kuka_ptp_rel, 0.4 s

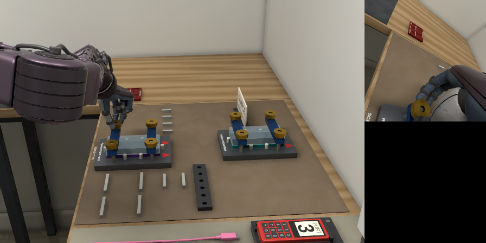R joints 88 60 -107 132 51 -47 44, 405 -109 66, -1 0 -100, 74 67 -1, 18, tips 8 25 104, 21 54 105, 5 56 105, -8 34 48, -18 34 44. Torso joints 617. Base. Camera 190 -968 537, 36 80 -48, 91 -42 -2

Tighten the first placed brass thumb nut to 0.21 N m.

PTP_REL {A1 -0.19, A2 -9.78, A3 -1.41, A4 4.75, A5 -10.33, A6 -27.73, A7 40.83}
GRIP(3.0)
SET_thumb({thumb_x 1.4, thumb_y -0.1, thumb_z 0.1})
SET_index({index_x 0.4, index_y -1.9, index_z -0.6})
SET_ring({ring_x -1.0, ring_y 0.9, ring_z -0.7})
SET_little({little_x -0.3, little_y 0.9, little_z -1.1})
